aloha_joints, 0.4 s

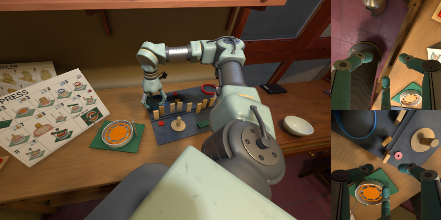R joints 105 68 -105 112 -118 104 41, 428 -372 158, 0 0 -100, -87 49 0, 57, tips 0 -37 146, 32 18 146, -32 18 146. L joints 96 54 -82 106 -128 126 19, 472 294 219, 0 0 -100, 98 18 0, 60, tips 0 38 147, 33 -19 147, -33 -19 146. Torso joints 370. Base. Head -49 46. Camera 78 -62 585, 45 -52 -72, -76 -65 0
[1.669, 0.937, -1.437, 1.845, -2.233, 2.191, 0.333, 0.42, 0.000, 0.038, 0.147, 0.033, -0.019, 0.147, -0.033, -0.019, 0.146, 1.831, 1.182, -1.832, 1.963, -2.063, 1.822, 0.709, 0.40, 0.000, -0.037, 0.146, 0.032, 0.018, 0.146, -0.032, 0.018, 0.146, 0.370, 0.000, 0.000, 0.000, -0.857, 0.803]

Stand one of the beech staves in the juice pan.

[1.669, 0.937, -1.437, 1.845, -2.233, 2.191, 0.333, 0.42, 0.000, 0.039, 0.147, 0.033, -0.019, 0.147, -0.033, -0.019, 0.146, 1.741, 1.206, -1.843, 1.959, -2.092, 1.736, 0.758, 0.41, 0.000, -0.037, 0.146, 0.032, 0.018, 0.146, -0.032, 0.018, 0.146, 0.370, 0.000, 0.000, 0.000, -0.856, 0.803]
